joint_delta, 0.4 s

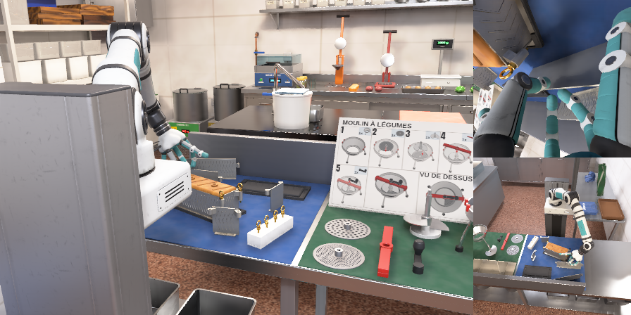R joints -29 61 69 -35 63 46, 678 193 88, 14 -51 -85, 99 8 11, 19, tips 0 -18 146, 108 -35 133, 10 14 147, -10 14 147, -108 -35 133. Torso joints 801. Base. Camera -588 -529 552, 88 37 -29, 38 -92 -2

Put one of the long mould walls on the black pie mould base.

R500516494497491507486t500506501i504499496m495493500r505494500l496499496
